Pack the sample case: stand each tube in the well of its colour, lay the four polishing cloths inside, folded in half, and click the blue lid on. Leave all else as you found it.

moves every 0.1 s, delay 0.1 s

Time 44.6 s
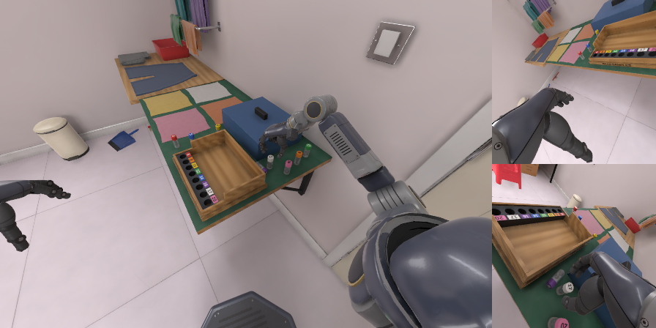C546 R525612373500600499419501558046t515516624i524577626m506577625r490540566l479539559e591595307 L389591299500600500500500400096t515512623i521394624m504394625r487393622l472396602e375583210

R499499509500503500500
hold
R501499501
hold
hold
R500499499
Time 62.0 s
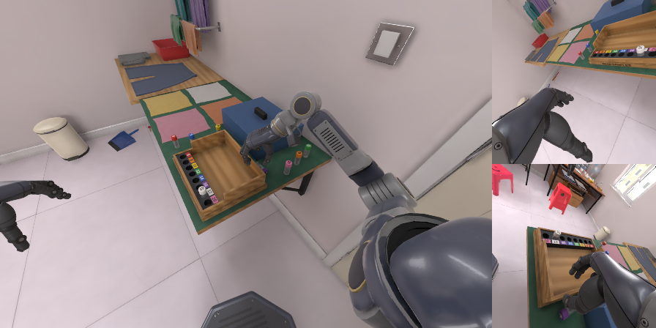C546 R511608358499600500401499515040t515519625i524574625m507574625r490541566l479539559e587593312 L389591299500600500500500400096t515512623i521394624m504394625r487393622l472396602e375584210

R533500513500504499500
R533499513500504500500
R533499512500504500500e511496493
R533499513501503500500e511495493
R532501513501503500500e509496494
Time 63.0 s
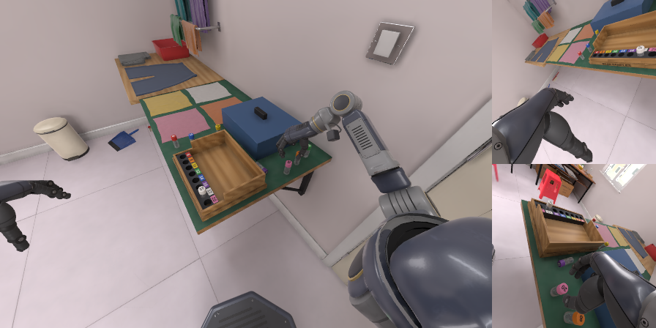C546 R542615370500600500404500527040t515519625i524574625m507574625r490541566l479539559e595594303 L389591299500600500500500400096t515512623i521394624m504394625r487393622l472396602e375583210

R501527499
R500520499e499508494
R500513499
R500506499
hold
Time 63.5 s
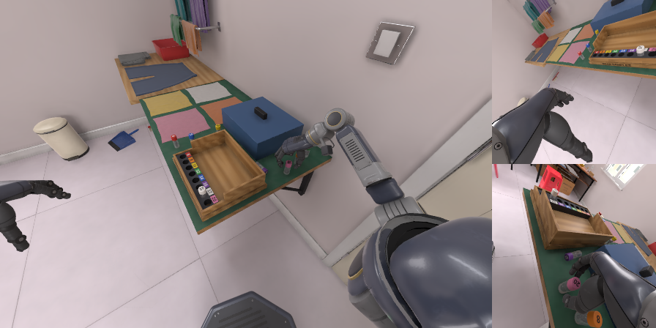C546 R542626370500600500404500527040t515519625i524574625m507574625r490541566l479539559e594600299 L389591299500600500500500400096t515512623i521394624m504394625r487393622l472396602e375583210

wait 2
Rt500509500i500492500m500492500
Rt500512500i500489500m500488500
R501499500t500502500i500499500m500499500
Rt501505499i499498500m500498499r500500498l500500499
Rt500500499m500499500r500499500l501500500
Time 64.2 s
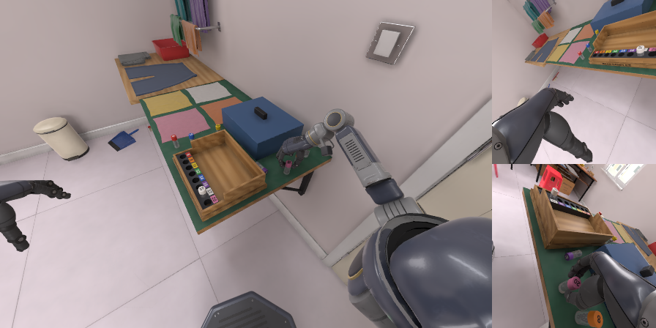C546 R542627371500600500404500527026t515527625i524567625m507567625r490541566l479539559e594601299 L389591299500600500500500400096t515512623i521394624m504394625r487393622l472396602e375583210

Rt500505499i500496500m500495500r500500499l500500499
Rt500504499r500500498l500500498
Rr500500497
Ri500498500m499498499r500500497l501500497
Rm499497499l501501498
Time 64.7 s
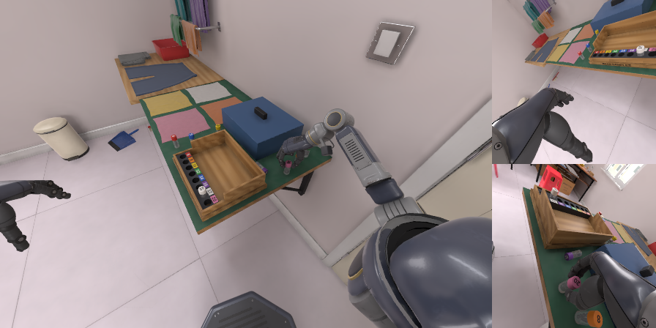C546 R542627371500600500404500527019t515530624i524565625m507564626r490540563l478539557e594600299 L389591299500600500500500400096t515512623i521394624m504394625r487393622l472396602e375583210

Ri500498499r500501498
Rt500503500l500501499
hold
hold
R500492499
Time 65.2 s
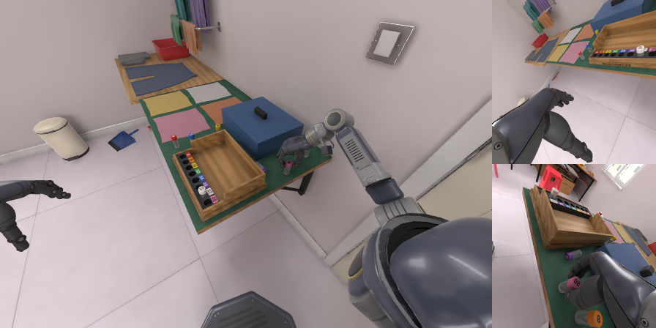C546 R542627371500600500404500527019t515530624i524564625m506563625r490541561l479540555e594600299 L389591299500600500500500400096t515512623i521394624m504394625r487393622l472396602e375583210

R500484499
R500475499t500505499r500501499l500500499
R500468499
R500465499e504480511
R498466498
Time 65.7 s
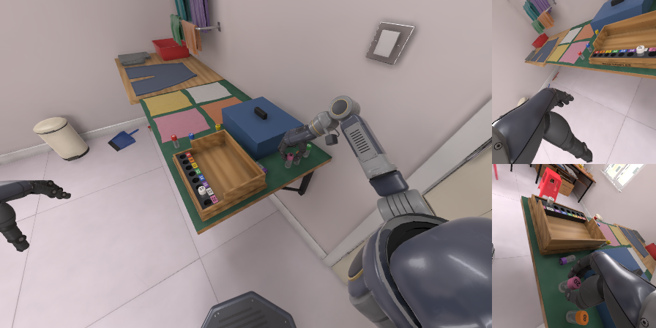C546 R542615370500600500404500527019t515530624i524564625m506563625r490542560l478540554e595596302 L389591299500600500500500400096t515512623i521394624m504394625r487393622l472396602e375583210

R492469494500499500500
R484475490500497500500
R476485486500497500500
R472494484499497500500
R470498483499496500500e494501506
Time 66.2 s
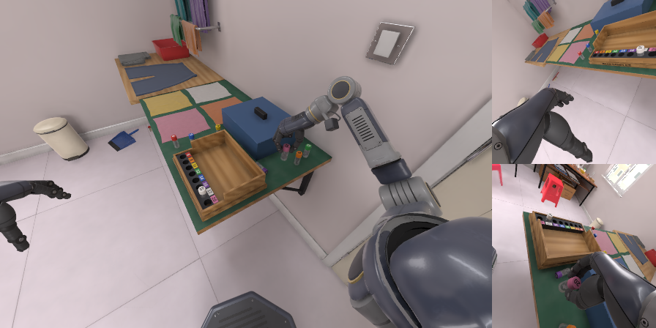C546 R534602366500600500403500524019t515530624i524564625m506563625r490542560l478540554e595590307 L389591299500600500500500400096t515512623i521394624m504394625r487393622l472396602e375584210

R470499483500496500500e494501505
R471499482500497500500e492502506
R470500482500497501500e490503507
R470500483500496501500e490502508
R471500483500496500500e489500509
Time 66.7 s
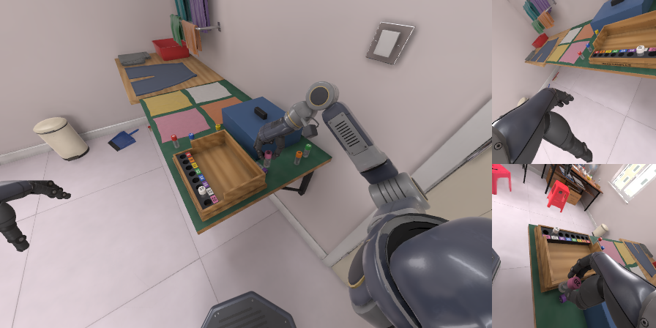C546 R517602357500600500401500517019t515530624i524564625m506563625r490542560l478540554e591590310 L389591299500600500500500400096t515512623i521394624m504394625r487393622l472396602e375583210

R471499483500496500500e488500509
R470499482500497501500e487500509
R470500482500497501500
R471500483500496500500
R471499483500496500500
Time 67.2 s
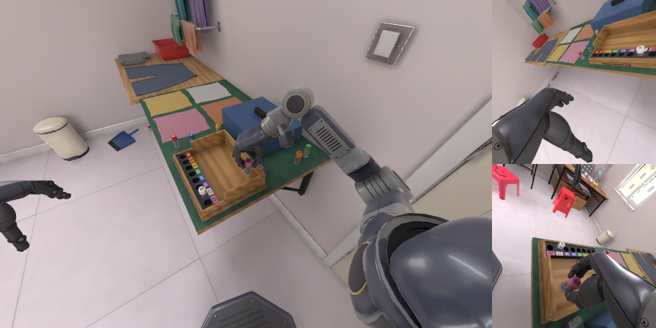C546 R501602348500600500401500510019t515530624i524564625m506563625r490542560l478540554e584591315 L389591299500600500500500400096t515512623i521394624m504394625r487393622l472396602e375584210

R471499483500497500500
R471500483500497501500
R470500483500496501500e482495511
R470499482500496500500
R471499483500496500500
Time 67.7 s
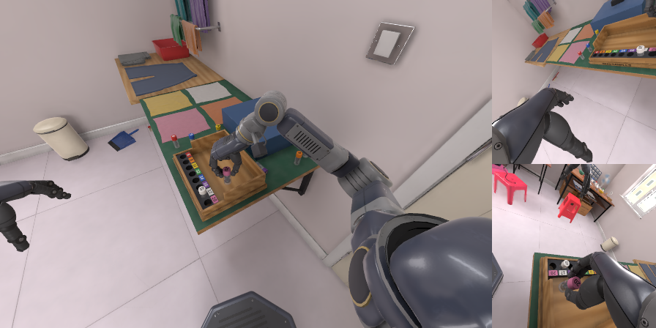C546 R484602340500600499400500503019t515530624i524564625m506563625r490542560l478540554e575589321 L389591299500600500500500400096t515512623i521394624m504394625r487393622l472396602e375584210

R471501483500496501500
R473503484500497501500
R478512486500498500500
R484521490500498500500
R492525494e498511496
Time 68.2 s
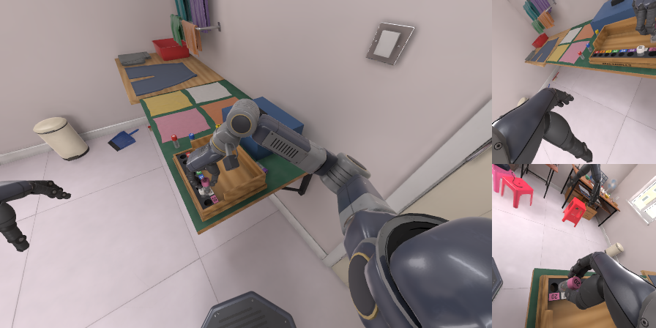C546 R470606332500600499400500497019t515530624i524564625m506563625r490542560l478540554e564589325 L389591299500600500500500400096t515512623i521394624m504394625r487393622l472396602e375584210

R498524497
R501519499
R501513499
R501506500
hold
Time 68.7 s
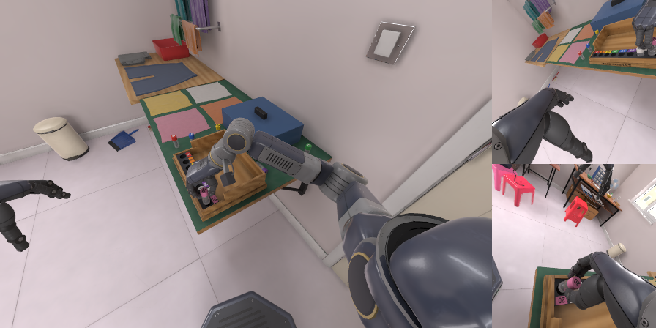C546 R468616331500600499400500497019t515530624i524564625m506563625r490542560l478540554e564594323 L389591299500600500500500400096t515512623i521394624m504394625r487393622l472396602e375583210

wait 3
R502499499
R503499500
R503500500
R502501500
R502502500
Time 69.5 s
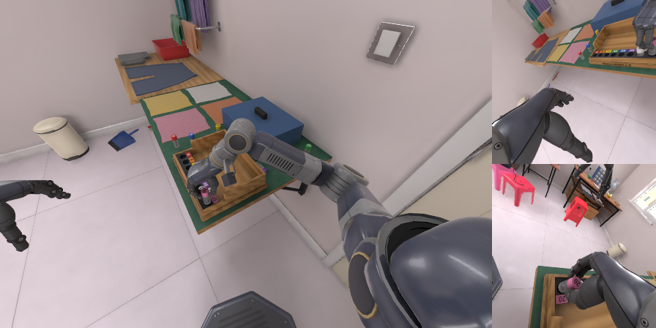C546 R468616331500600499400500497019t515530624i524564625m506563625r490542560l478540554e565595322 L389591299500600500500500400096t515512623i521394624m504394625r487393622l472396602e375583210

R502502500
R501502499
R501502499
R501502499
R501502499
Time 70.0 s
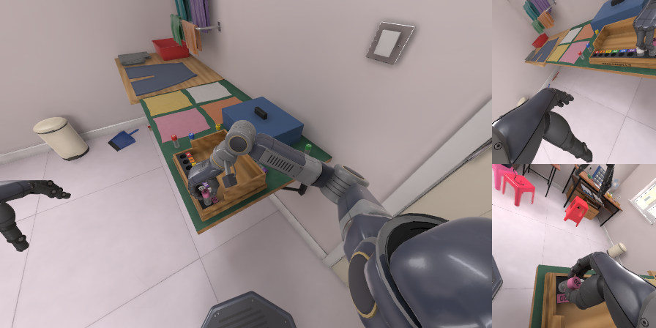C546 R469618331500600499400500497019t515530624i524564625m506563625r490542560l478540554e565596322 L389591299500600500500500400096t515512623i521394624m504394625r487393622l472396602e375583210

hold
hold
R501500500
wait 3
R500501499
R500503499
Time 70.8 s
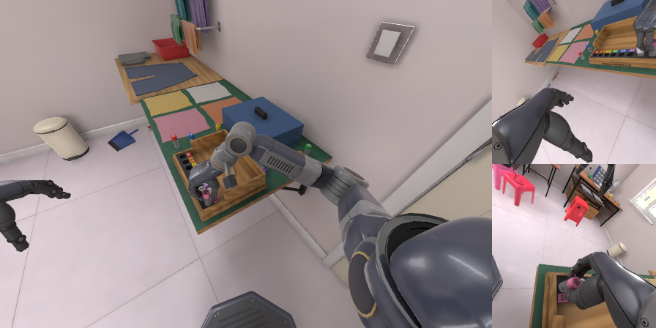C546 R469619331500600499400500497019t515530624i524564625m506563625r490542560l478540554e565596321 L389591299500600500500500400096t515512623i521394624m504394625r487393622l472396602e375583210

R501505499
R501505499
R501505499
R501505499
R501505499
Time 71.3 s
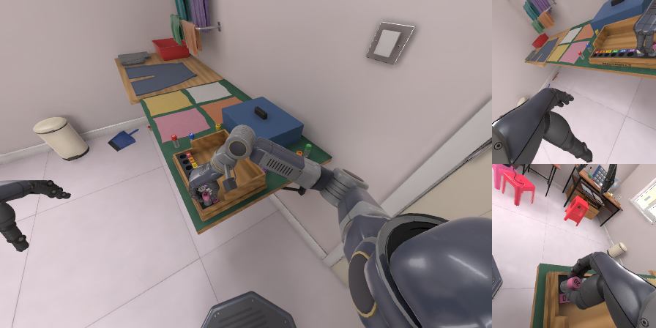C546 R469621331500600499400500497019t515530624i524564625m506563625r490542560l478540554e565598321 L389591299500600500500500400096t515512623i521394624m504394625r487393622l472396602e375583210

R501505499
hold
hold
hold
Rt500502500m500499500
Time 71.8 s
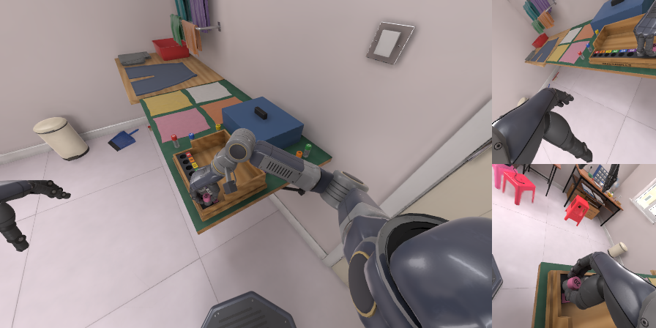C546 R469623331500600499400500497019t515530624i524564625m506563625r490542560l478540554e565599320 L389591299500600500500500400096t515512623i521394624m504394625r487393622l472396602e375583210

Rt499500500i500499500m500499500
Rt500499500i500502500m500502500
Rt500497500i500503500m500503500
Rt500496500i500505500m500504500
Rt500496500i500503500m500504500r500500501l500500501
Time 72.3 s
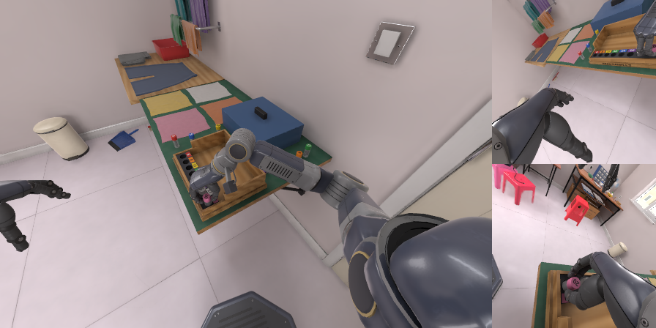C546 R469623331500600499400500497023t515528625i524566625m506566626r490542560l478540554e565599320 L389591299500600500500500400096t515512623i521394624m504394625r487393622l472396602e375583210

Rr500498503l500499502
Rr500499504l501498503
Rt500499500r500499504l501498503
hold
Ri500501501r500500502l500500502
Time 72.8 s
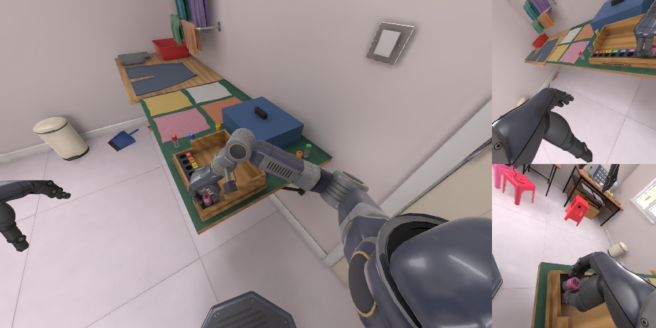C546 R469623331500600499400500497030t515525624i524568625m506569626r491540564l479538558e565599320 L389591299500600500500500400096t515512623i521394624m504394625r487393622l472396602e375583210

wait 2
R501492500t500495500i500505500m500505500l500501501
R501483500
R500473499e497483510
R502468499
R510471505500502500500
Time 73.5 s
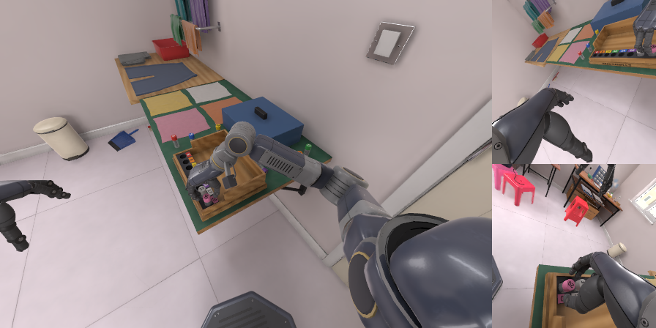C546 R468617331500600499400500497039t515520624i524574626m506574626r491540566l479539560e565595322 L389591299500600500500500400096t515512623i521394624m504394625r487393622l472396602e375583210

R519478511500504500500
R527488515500505500500
R531496518500506500500
R532499519500506500500e523502490
R532499519500506500500e523500490
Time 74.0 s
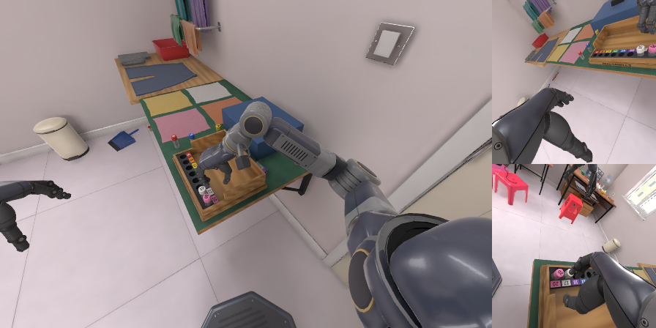C546 R479607337500600500400500504040t515520624i524574626m506574626r491540566l479539560e571592322 L389591299500600500500500400096t515512623i521394624m504394625r487393622l472396602e375584210

R532500519500506499500
R532500518500506499500
R532500518500507500500
R532500519501507500500
R532499519501506500500
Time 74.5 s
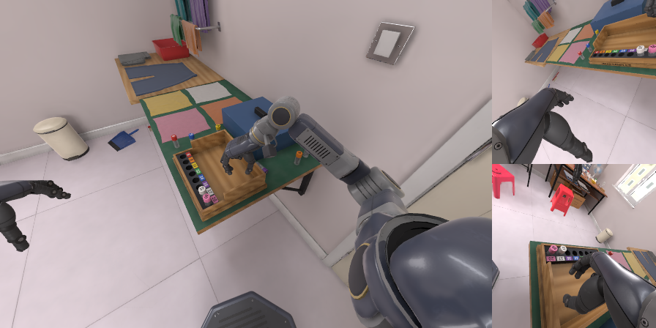C546 R496607348500600499401500516040t515520624i524574626m506574626r491540566l479539560e582593315 L389591299500600500500500400096t515512623i521394624m504394625r487393622l472396602e375583210

R532499519500506500500e514498491
R531500519500506500500e514497491
R531500518500506499500
R532499518500506500500
R532499518500506500500
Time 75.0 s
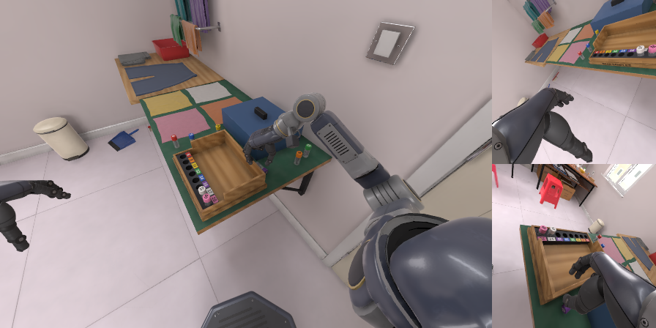C546 R513607358500600500404500527040t515520624i524574626m506574626r491540566l479539560e590593309 L389591299500600500500500400096t515512623i521394624m504394625r487393622l472396602e375583210

R531500518500507500500
R531499519501507499500e509495495
R531499519501506499500e509494495
R531500519500506500500e507495496
R531500518500506500500e506495497
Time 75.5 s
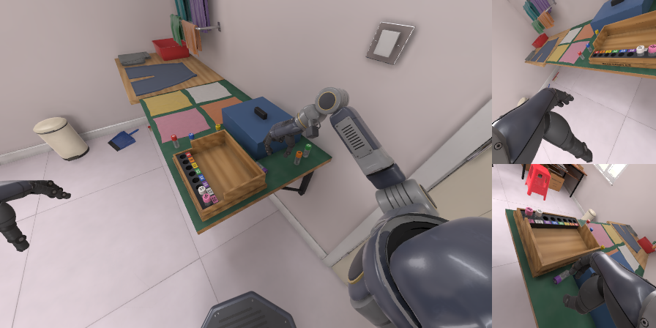C546 R530607369500600500408500539040t515520624i524574626m506574626r491540566l479539560e594592306 L389591299500600500500500400096t515512623i521394624m504394625r487393622l472396602e375583210

R532499518501506500500
R532499519501507500500
R531500519500507500500
R529505517500506499500
R526511515501505499500
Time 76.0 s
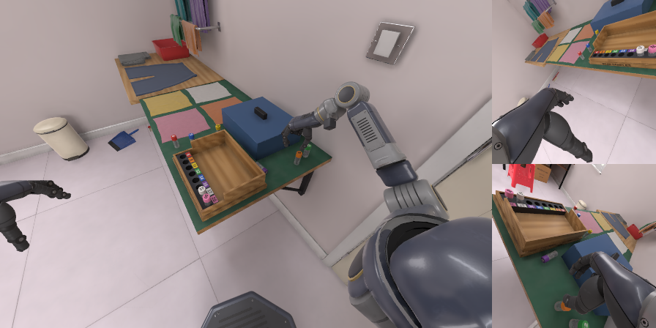C546 R547607379500600500413500550040t515520624i524574626m506574626r491540566l479539560e597590304 L389591299500600500500500400096t515512623i521394624m504394625r487393622l472396602e375583210

R517522509501503500500e501506495
R507531503
R502532500500501500500
R500527499
R499520499
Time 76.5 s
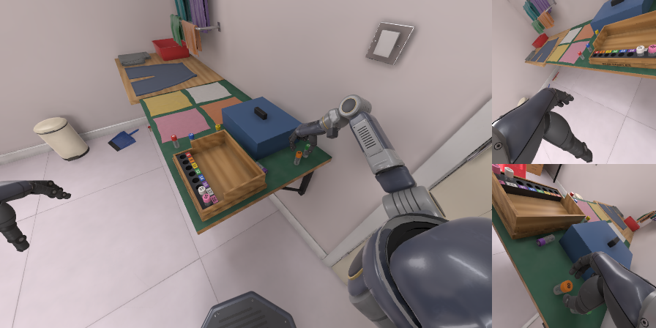C546 R555620384500600500416500554040t515520624i524574626m506574626r491540566l479539560e596594302 L388591299500600500500500400096t515512623i521394624m504394625r487393622l472396602e375584210

R500514499
R500507499
hold
hold
hold
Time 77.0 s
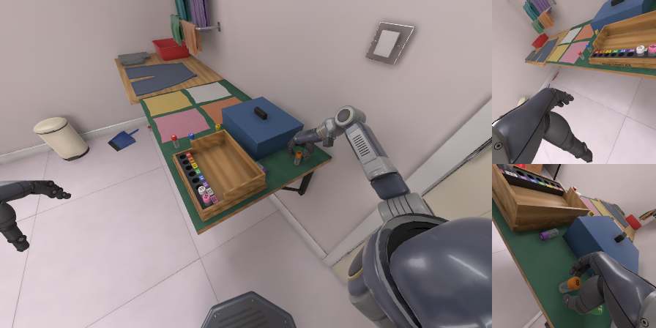C546 R555627383500600500416500554040t515520624i524574626m506574626r491540566l479539560e595598300 L389591299500600500500500400096t515512623i521394624m504394625r487393622l472396602e375584210

Rt500510500i500490500m500491500
Rt501504499i500497499m500498499
R501499499t501507499i499496499m500497499r500500498l500500498
Rt500504500i500494500m500495500r500500501l501500500
Rt500502500i500496500m500496500l500500501
Rt500502500i500495500m500496500l500500501
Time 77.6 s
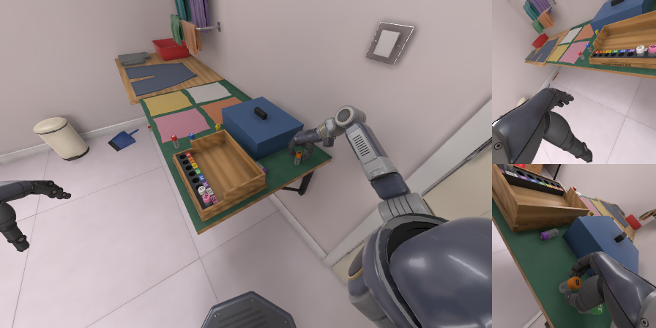C546 R555627383500600500416500554028t515527624i524569625m506570625r491540565l479539559e595598300 L389591299500600500500500400096t515512623i521394624m504394625r487393622l472396602e375584210

Rt500499500i500499500m501500500
Rt500503499i500497499m500498499r499500498l500500499
Rt500504499r500500497l500500497
Rr500500497
Rt500502500m500499500r500500497l501500497
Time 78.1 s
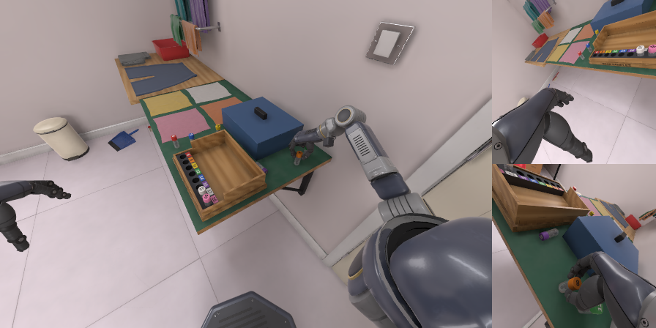C546 R555627383500600500416500554019t515529624i524563625m506565624r490540565l479539559e595597300 L389591299500600500500500400096t515512623i521394624m504394625r487393622l472396602e375584210

Ri499499500
Rr500501498l500501498
Rt500503500
Ri500498500
Rm500498500
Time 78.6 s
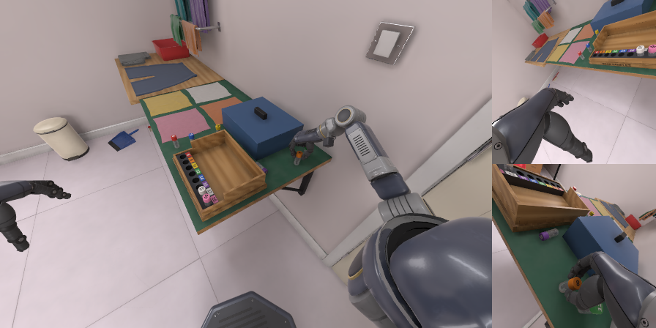C546 R555627383500600500416500554019t515530624i523563625m506565625r490541561l479540555e595598300 L389591299500600500500500400096t515512623i521394624m504394625r487393622l472396602e375584210

Ri500497500
Rt500503499
Rt500504499m500497499r500500499
hold
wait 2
R500492499
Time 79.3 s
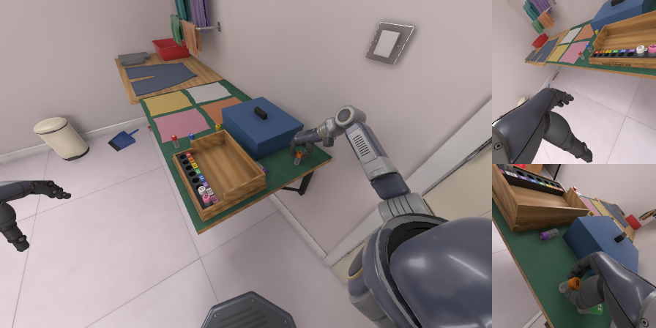C546 R555627383500600500416500554018t515530624i524562626m506564625r490541560l478540555e595597300 L389591299500600500500500400096t515512623i521394624m504394625r487393622l472396602e375584210

R500484499
R500474499e505486506
R500467499e506481508
R500463499
R498464499
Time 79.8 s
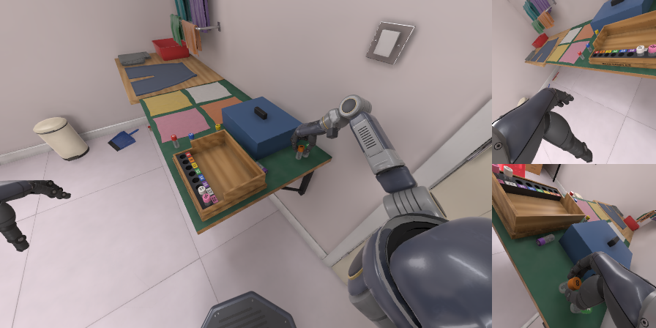C546 R555617383500600500416500554018t515530624i524562626m506564625r490541560l478540555e597592302 L389591299500600500500500400096t515512623i521394624m504394625r487393622l472396602e375583210

R492467499
R484472498500499500500
R475482497
R468491497500499500500
R465497497e491497510
